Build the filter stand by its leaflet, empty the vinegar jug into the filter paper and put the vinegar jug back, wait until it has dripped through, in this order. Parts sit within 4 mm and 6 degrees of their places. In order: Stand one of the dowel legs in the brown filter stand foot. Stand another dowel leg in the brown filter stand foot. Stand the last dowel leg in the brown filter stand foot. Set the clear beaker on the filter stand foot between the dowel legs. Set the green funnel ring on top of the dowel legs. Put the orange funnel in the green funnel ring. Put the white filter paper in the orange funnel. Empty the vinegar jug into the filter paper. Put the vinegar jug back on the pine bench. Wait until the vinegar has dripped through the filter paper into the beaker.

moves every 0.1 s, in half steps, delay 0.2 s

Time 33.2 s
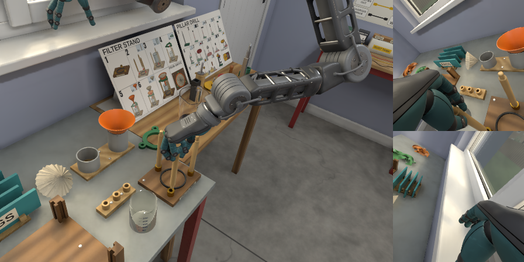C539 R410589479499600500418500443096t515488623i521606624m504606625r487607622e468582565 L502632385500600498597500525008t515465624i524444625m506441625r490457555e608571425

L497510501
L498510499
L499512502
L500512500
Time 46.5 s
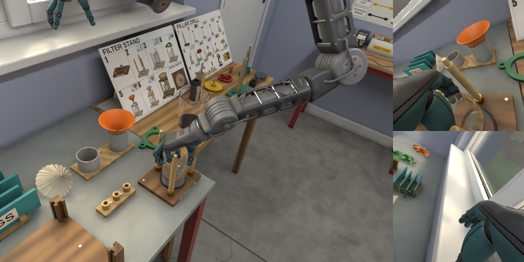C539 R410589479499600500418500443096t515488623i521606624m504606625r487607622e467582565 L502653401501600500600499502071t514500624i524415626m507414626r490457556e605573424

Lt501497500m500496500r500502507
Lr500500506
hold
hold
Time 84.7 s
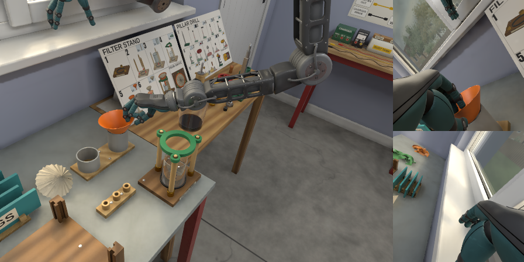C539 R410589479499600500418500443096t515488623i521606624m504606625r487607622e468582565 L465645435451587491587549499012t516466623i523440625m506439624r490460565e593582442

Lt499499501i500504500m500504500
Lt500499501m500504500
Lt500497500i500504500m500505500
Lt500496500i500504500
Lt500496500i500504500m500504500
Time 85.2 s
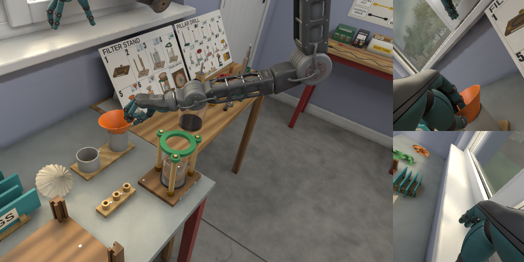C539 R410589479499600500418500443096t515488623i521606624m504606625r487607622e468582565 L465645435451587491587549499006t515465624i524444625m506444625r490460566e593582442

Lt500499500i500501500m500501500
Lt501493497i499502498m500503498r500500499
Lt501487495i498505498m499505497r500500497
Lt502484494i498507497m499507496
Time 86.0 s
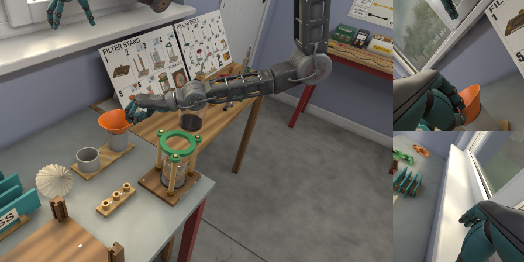C539 R410589479499600500418500443096t515488623i521606624m504606625r487607622e468582565 L465645435451587491587549499000t515461624i523447625m506447625r490460562e593582442

Lt501485494i498507497
L500498500r500499497
L501488498503500504500
L503476499505500507500
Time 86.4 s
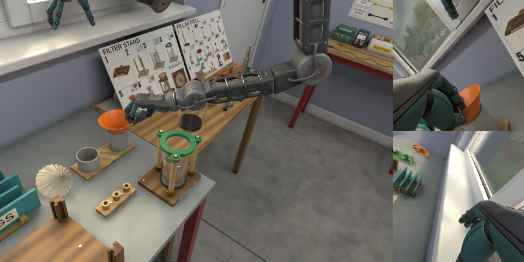C539 R410589479499600500418500443096t515488623i521606624m504606625r487607622e468582565 L465645435451587491587549499000t515461624i524448625m507448625r490460559e593582442

L503466499507500508500r500499499
L501460498506500510500
L501460498506500510500
L501468498505500507500t501486495r500499499
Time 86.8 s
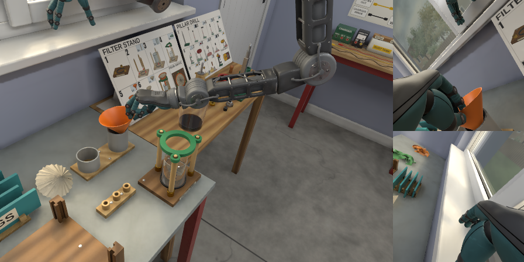C539 R410589479499600500418500443096t515488623i521606624m504606625r487607622e468582565 L465640435447584494585553501000t515461623i524447625m507447625r490458557e595581440

L500482500504500505500
hold
hold
hold
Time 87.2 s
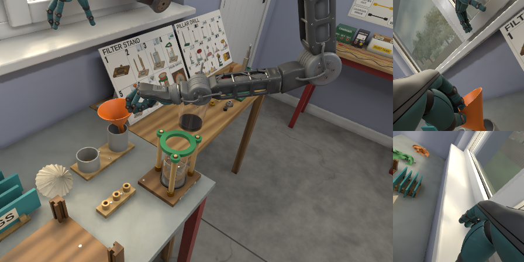C539 R410589479499600500418500443096t515488623i521606624m504606625r487607622e468582565 L465634435443582497582557503000t515461624i524447625m507447625r490457556e597579438

L500486500
L500470500500502500500
L500444500499506502500
L501424498498510504500
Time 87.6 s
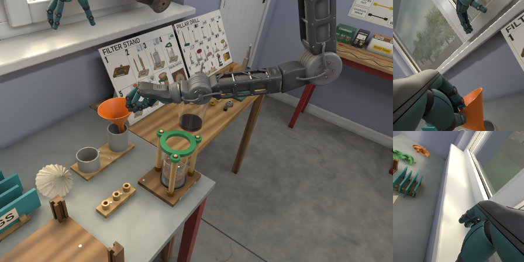C539 R410589479499600500418500443096t515488623i521606624m504606625r487607622e468582565 L465632435443582497582557503000t515461624i524447625m507447625r490457556e598579438

L501412498499516506500
L506410494501522507500
L522416480500524509500
L542430464500524509500
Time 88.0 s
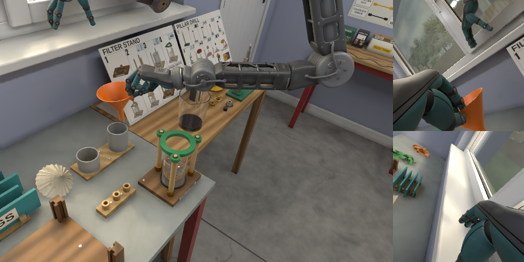C539 R410589479499600500418500443096t515488623i521606624m504606625r487607622e468582565 L465616435440580502580560495000t515461624i524447625m507447625r490457556e601576430

L564452448501520507500
L578470435502516505500
L585482432502512505500
L586482430500512504500
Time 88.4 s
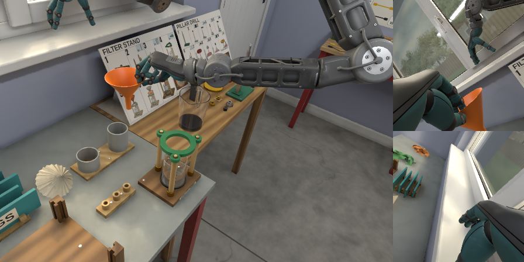C539 R410589479499600500418500443096t515488623i521606624m504606625r487607622e468582565 L476603427437577512575564483000t515461624i524447625m507447625r490457556e607559403

L584484434500512504500
L581484435498512504500
L571488445500510504500
L559488455500510504500e417370426
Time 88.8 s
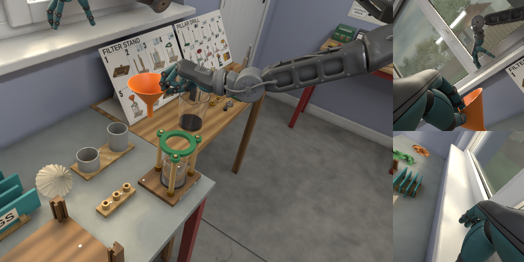C539 R411589479500600500418500443096t515488623i521606624m504606625r487607622e468582565 L494599413436575518571566477000t515461624i524447625m507447625r490457556e612531386

Re502500501 L553490456498508504500e414390444
L556498446498506504500e441426470
L564512446499506502500e472464489
L548524462499506502500e496500498
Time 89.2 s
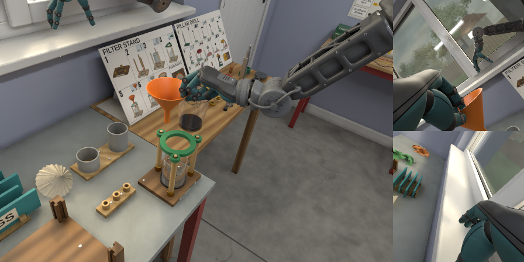C539 R410589479499600500418500443096t515488623i521606624m504606625r487607622e468582565 L506596403435573522567568471000t515461624i524447625m507447625r490457556e599504373

L523530483
L506526497
hold
hold
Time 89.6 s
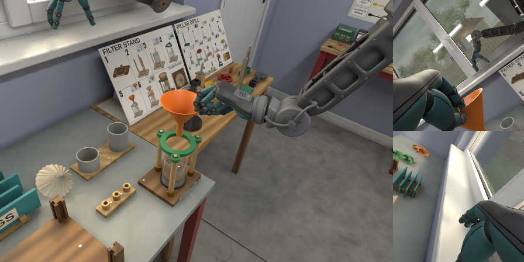C539 R410589479499600500418500443096t515488623i521606624m504606625r487607622e468582565 L514601396435572524566569469000t515461624i524447625m507447625r490457556e597502372

hold
L500512500
L501526498501500503500
L503546495e580596557
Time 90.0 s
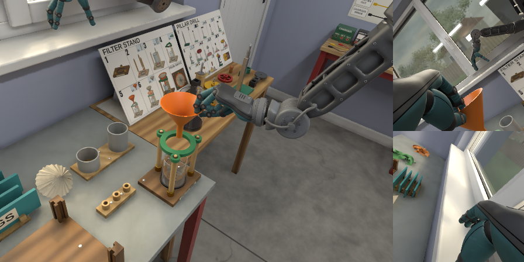C539 R410589479499600500418500443096t515488623i521606624m504606625r487607622e468582565 L514602396435572524566569469000t515461624i524447625m507447625r490457556e598504373

L504560493501500503500e574618570
L498566495501500503500e541610559
L498566499e514586542
L500556500
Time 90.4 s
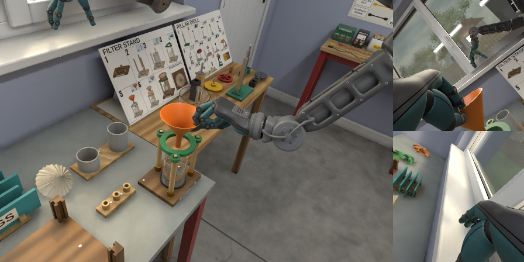C539 R411589479499600500418500443096t515488623i521606624m504606625r487607622e468582565 L515612395434571524564570470000t515461624i524447625m507447625r490457556e612522383

L500544500
L500530500
L500520500
L501514498
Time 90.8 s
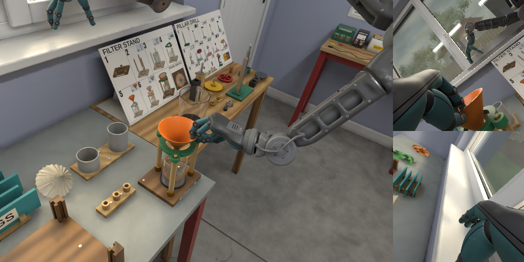C539 R410589479499600500418500443096t515488623i521606624m504606625r487607622e468582565 L515623395434571525564570470000t515461624i524447625m507447625r490457556e613536389

L501512498t501489496i499505498m499507496
L502508501t500496499i500502500m499503499
Lt500501500i500499500m500499500
Lt500503500i500497500m500497500
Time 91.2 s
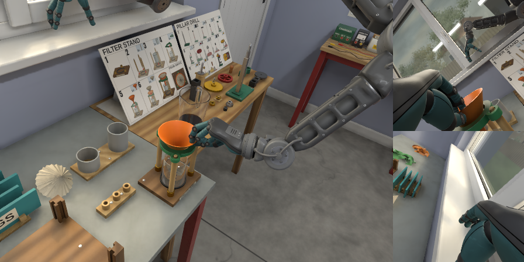C539 R410589479499600500418500443096t515488623i521606624m504606625r487607622e468582565 L515626395434571525564570470000t515461624i524447625m507447625r490457556e612540391

Lt500504500i500495500m501495500
Lt500506500i500493500m500492500r500502504
Lt500504500m500494500r500501505
Lm499497500r500501505
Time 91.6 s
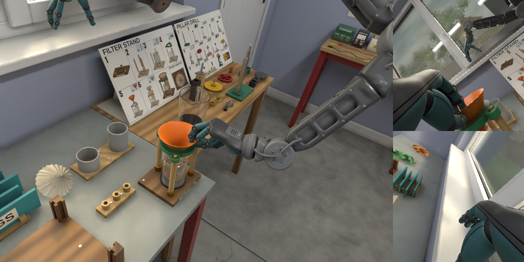C539 R410589479499600500418500443096t515488623i521606624m504606625r487607622e468582565 L515627395434571524564570470007t515465624i524443625m507443625r490457556e612540391

Lr500501506
hold
Lt500500501r500501503
Lr500500502
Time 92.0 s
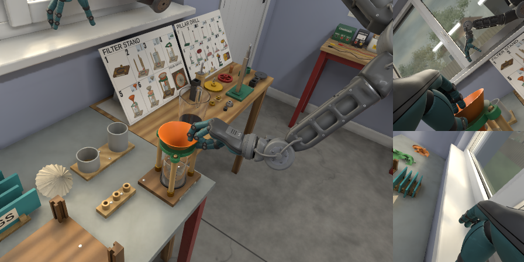C539 R410589479499600500418500443096t515488623i521606624m504606625r487607622e468582565 L515627395434571524564570470014t515468624i524439625m506438625r490459564e612540391

Lr500500501
Lt500502500i500498500m500498500
L504492497
L510484494m500499500
L516476491
L518468492
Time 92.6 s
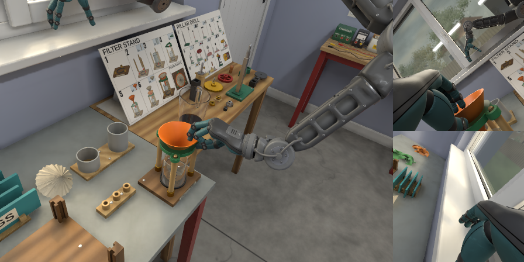C539 R410589479499600500418500443096t515488623i521606624m504606625r487607622e468582565 L515626395434571524564570470017t515469625i524437625m506437625r490460566e612540391

L515458492
L512450495
L507454499
L503466499
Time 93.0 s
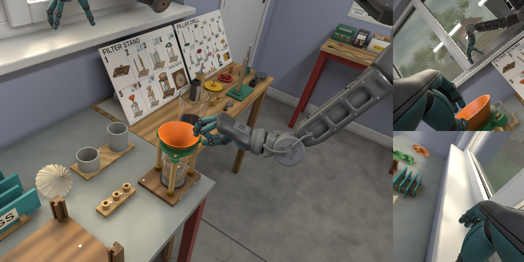C539 R411589479499600500418500443096t515488623i521606624m504606625r487607622e468582565 L519619393434571524565570470018t515470625i524437625m506437625r490460566e614531387

L500484500
L500494500
hold
hold
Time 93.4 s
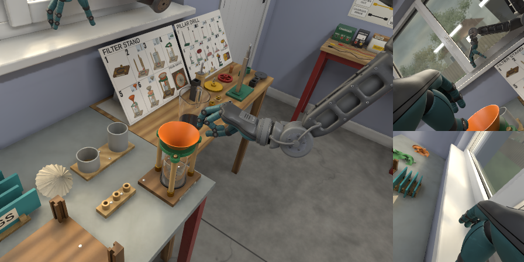C539 R410589479499600500418500443096t515488623i521606624m504606625r487607622e468582565 L519612393434571524564570470018t515470625i524437625m506437625r490460566e612521383

hold
Lt500506501i500491501m500497500r500500501
Lt499526501i500470499m500481501r499499512
Lt498546495i500448490m500456496r497479540
Lt499553485i498447482m498445487r497436545
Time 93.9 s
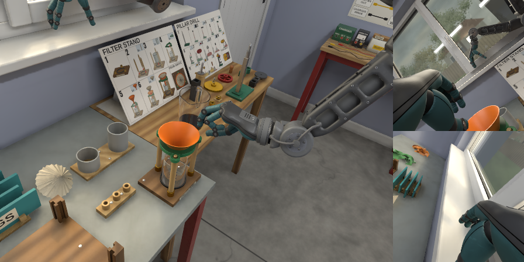C539 R410589479499600500418500443096t515488623i521606624m504606625r487607622e468582565 L519612393434571524564570470021t515471625i524435626m506436625r490460566e612521382

Lt499539482i497466484m498457483r498417523
Lt500521487i497485490r501439499
Lt502508493i499495496m499490493r501474492
Lt502503496r500488493
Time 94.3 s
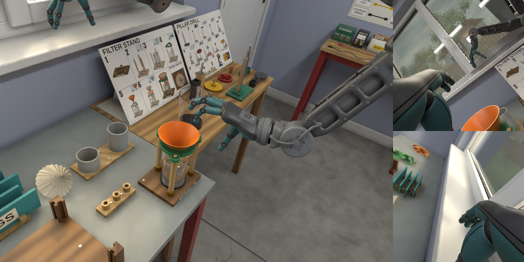C539 R410589479499600500418500443096t515488623i521606624m504606625r487607622e468582565 L519612393434571524564570470096t514528614i522375611m505379615r487401616e612521382

Lm500498499
L495496493
L487490482
L476478464
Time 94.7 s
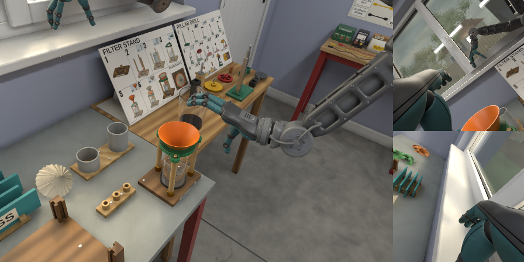C539 R410589479499600500418500443096t515488623i521606624m504606625r487607622e468582565 L519612393434571524564570470096t515536606i521370607m504370608r487370605e612521382

L465470447
L455462432
L451456428
L450454425
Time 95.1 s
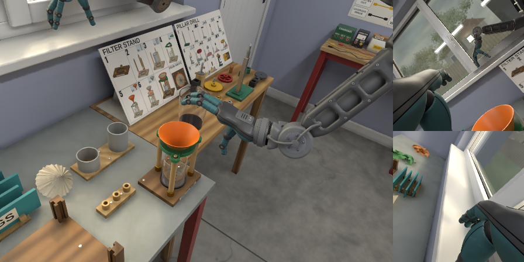C539 R411589479499600500418500443096t515488623i521606624m504606625r487607622e468582565 L515608386434571524564570469096t515536606i521370607m504369608r487369604e610520381

L450454425
L447456426
L449456427
L451458430501500503500
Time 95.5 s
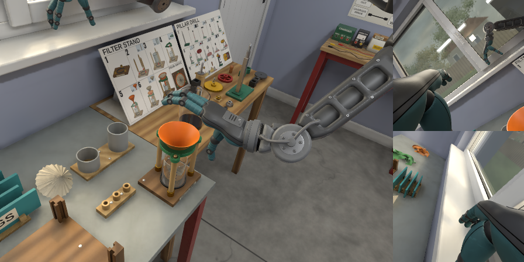C539 R411589479499600500418500443096t515488623i521606624m504606625r487607622e468582565 L504599370434571524565570469096t515536606i521370607m504369608r487369604e608523380

L457462436
L468472453
L480482471
L492492486
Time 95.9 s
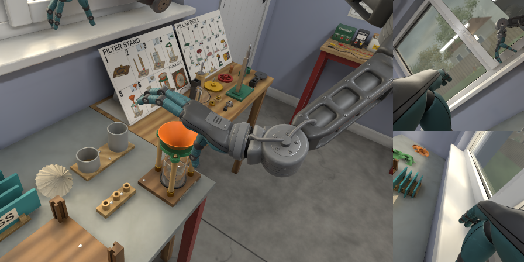C539 R410589479499600500418500443096t515488623i521606624m504606625r487607622e468582565 L494590356434571525564571470096t515536606i521370607m504369608r487369604e602531379

hold
L500500500
hold
hold
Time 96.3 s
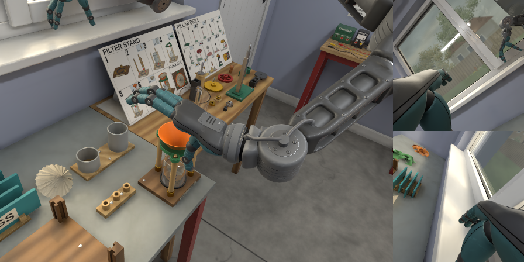C539 R410589479499600500418500443096t515488623i521606624m504606625r487607622e468582565 L491588352434571525564571470096t515536606i521370607m504369608r487369604e600533379

L496498498500498500500
L489492494499494502500
L482486488498490504500
L472480480497484505500e499492497
L462472473496478507500e498488495
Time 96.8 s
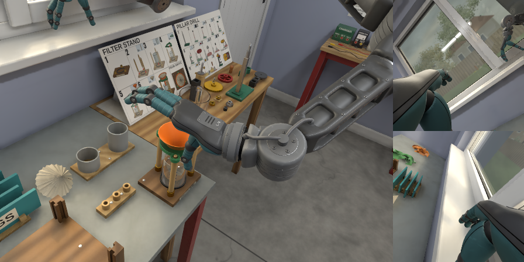C539 R410589479499600500418500443096t515488623i521606624m504606625r487607622e468582565 L490587351433570523564571471096t515536606i521370607m504369608r487369604e600533379

L458466468495472504500e499484493
L456466463496468503500e500488496
L457466461499464502500e498486495
L461468458500462500500e498486495
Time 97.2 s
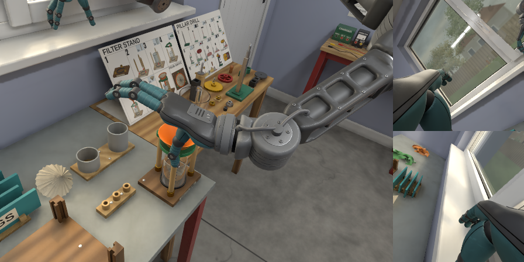C539 R410589479499600500418500443096t515488623i521606624m504606625r487607622e468582565 L483582345428568511565573479096t515536606i521370607m504369608r487369604e600531378

L467474460501460494500e498480492
L473484465503460486500e499480493
L484494475507462479500e498482495
L495506484510466473500e500482496
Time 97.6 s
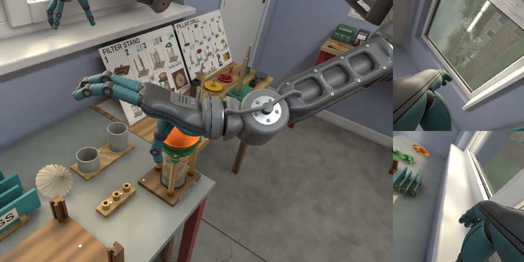C539 R411589479499600500418500443096t515488623i521606624m504606625r487607622e468582565 L474575336428569491569572497096t515536606i521370607m504369608r487369604e599528376

L505514496512470470500e500482496
L513522509514474466500e500482496
L521528525517482461500e500480496
L529530534517486459500e502480496
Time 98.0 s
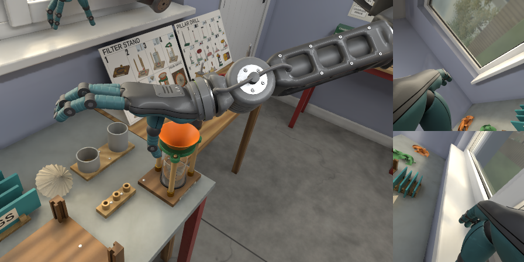C539 R410589479499600500418500443096t515488623i521606624m504606625r487607622e468582565 L473576332446581479579558520096t515536606i521370607m504369608r487369604e599524375

L535530544517492459500e502480496
L538528548517496461500e501486498
L537522550516500466500
L536518547514502469500
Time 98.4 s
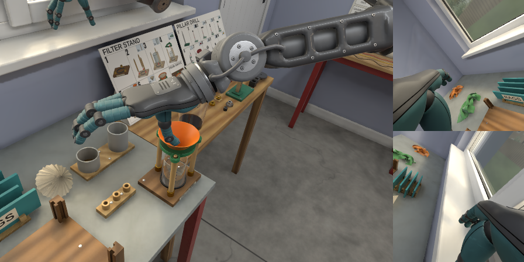C539 R411589479499600500418500443096t515488623i521606624m504606625r487607622e468582565 L480583339473595485589530535096t515536606i521370607m504369608r487369604e599520374

L533512540512504474500
L525508534510504481500
L515506522508502486500
L508502511
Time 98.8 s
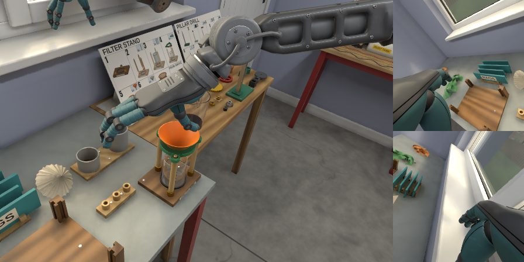C539 R410589479499600500418500443096t515488623i521606624m504606625r487607622e468582565 L488587349495600495593506536096t515536606i521370607m504369608r487369604e600517374

hold
hold
hold
L491508504502498501500t500497504i500505504m500505504r500505505
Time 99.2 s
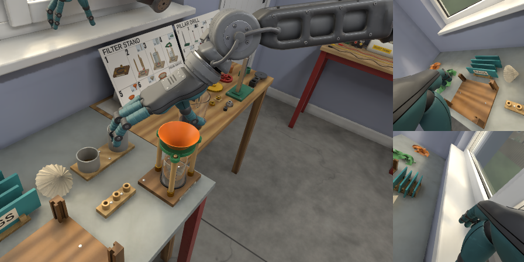C539 R411589479499600500418500443096t515488623i521606624m504606625r487607622e468582565 L491587352501600499593499536096t515536606i521370607m504369608r487369604e600517374

L481518510504494500500t500489510i500512510m500512510r500512510
L464532519508488502500t500489509i500512509m500512509r500512510
L452544526512482504500t500490507i500512509m500512509r500512509
L442554532513478505500t500493504i500512508m500512508r500512508
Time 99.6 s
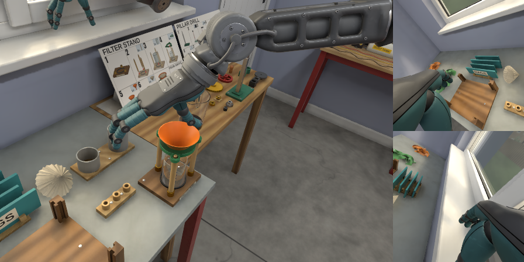C539 R411589479499600500418500443096t515488623i521606624m504606625r487607622e468582565 L489589353501600500593499537096t515532610i521376612m504375613r487375609e599520374

L438556535513478505500i500512507m500512506r500513506
L438556535512478507500t500496502i500514505m500513503r500513503
L438558535512478507500t500495502i500513502m500512501r500512501
L438558535513478505500t500492505i500510501m500513501r500513500e442568519
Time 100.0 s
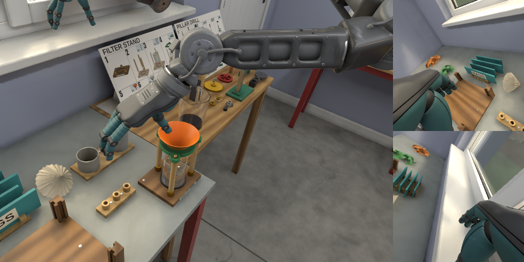C539 R410589479499600500418500443096t515488623i521606624m504606625r487607622e468582565 L478600359497600509587497550096t515521618i521391623m504391624r487391620e589536375

L436558534513478505500t500493504i500512500m500513500r500513500e440562522
L436556534513476505500t500489503i500513500m500512500r500513500
L438558535513476505500t500488502i500512500m500512500r500513500
L440558536513478505500t500490501i500512500m500512500r500512500
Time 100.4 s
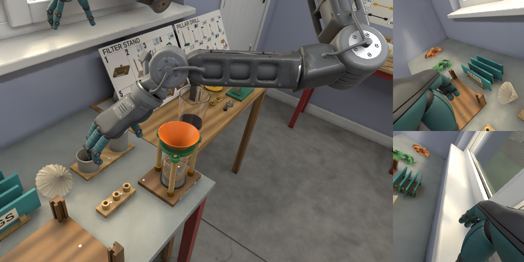C539 R410589479499600500418500443096t515488623i521606624m504606625r487607622e468582565 L464612367491598518577495563091t515514622i521407625m504408625r487408621e578551379

L440558536513478505500t500488500i500512500m500512500r500512500
L438558535512478507500t500489500i500507500m500510500r500505500
L438558535512478507500t500489500i500505500m500505500r500505500
L438556535513476505500t500489500i500503500m500503500
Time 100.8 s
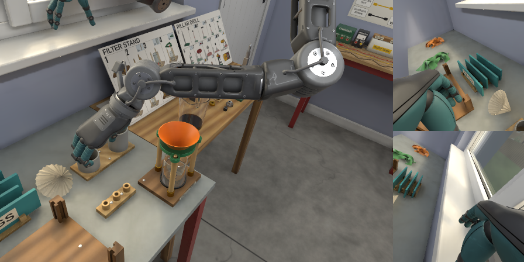C539 R411589479499600500418500443096t515488623i521606624m504606625r487607622e468582565 L451624375484595527566490574060t515499625i521424625m504423625r487424621e565563387

L438556535513476505500t500488500
L438558535513478505500t500489500
L441558534513478505500t500496500i500503500m500502500
L443556533511478506500t500496500i500501500m499500500
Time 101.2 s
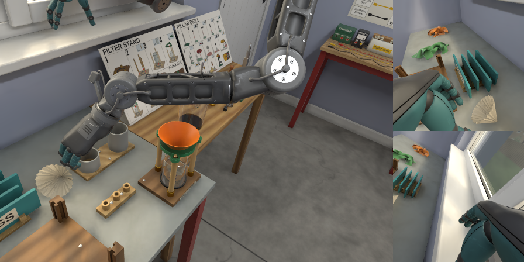C539 R410589479499600501418500443096t515488623i521606624m504606625r487607622e468582565 L437636383476591533553485583040t515484625i521429625m504429625r487429621e551571398

L450554530509482505500t500494499i500503500m500501500
L470546518505488503500t500498500i500498500m500499500
L490532506i500498500
L501518498
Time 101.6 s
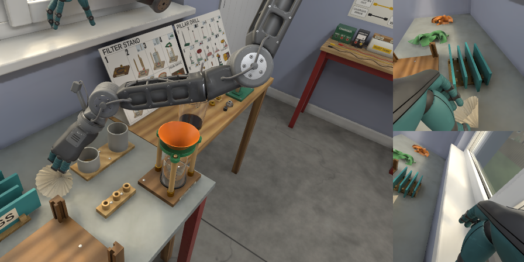C539 R410589479499600501418500443096t515488623i521606624m504606625r487607622e468582565 L425648390468587536541479588031t515477624i521432625m504430625r487429621e537574409

hold
hold
hold
L500504496501502498500
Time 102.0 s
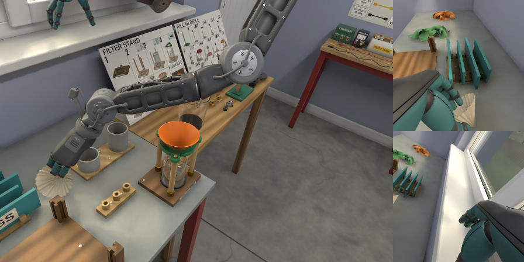C539 R410589479499600500418500443096t515488623i521606624m504606625r487607622e468582565 L424653391466587536539478589032t515477625i521430625m504430625r487429621e534574411

L497512494502502496500t500494500i500505500m500505500r500505500
L494524494502502496500
L497532496500502496500t500494500i500505500m500505500r500505500
L499528497t500495500i500505500m500505500r500505500
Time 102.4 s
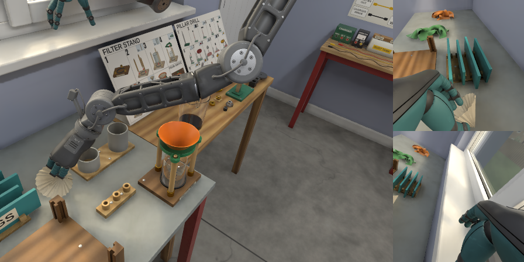C539 R411589479499600500418500443096t515488623i521606624m504606625r487607622e468582565 L423654390468587537540477589030t515475625i521431625m504431625r487431621e532573411

L501520498t500496499i500503500m500501500
Lt500498500i500503500m500503500
L500504500t500496499i500503499
Lt500501500i500501500m500501500
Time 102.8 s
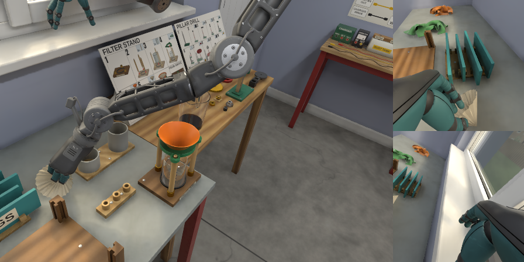C539 R410589479499600500418500443096t515488623i521606624m504606625r487607622e468582565 L423659389470588538540476588016t515468624i521437626m504437625r487437621e528572413

L500500500t499496500i500505500m500505500r500505500
Lm500505500
Lt500496500i500505500m500505500r500505500
Lt500496500i500505500m500506500r500505500
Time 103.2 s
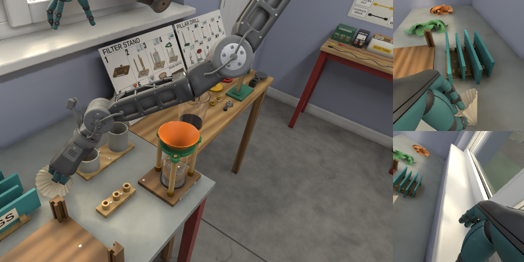C539 R410589479499600500418500443096t515488623i521606624m504606625r487607622e468582565 L423660389470588537540476588012t515466624i521440625m504439626r487439621e527572413

Lt500496500i500505500m500505500r500505500
Lt500499500i500502500m500500499r500506500
Lt501495498i500503498m500500499r500501500
Lt501493497r500501499
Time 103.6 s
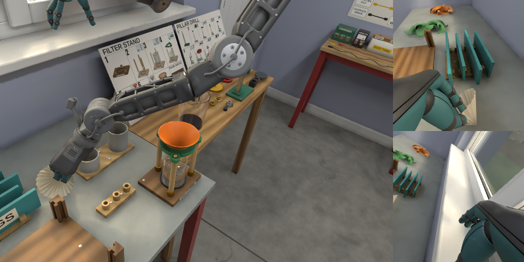C539 R410589479499600500418500443096t515488623i521606624m504606625r487607622e468582565 L423660389470588537540476588002t515463625i521446626m504447626r487446622e527572413

Lt500492498i500504499m500502500r500501499
hold
Lr501501500
Li499505498
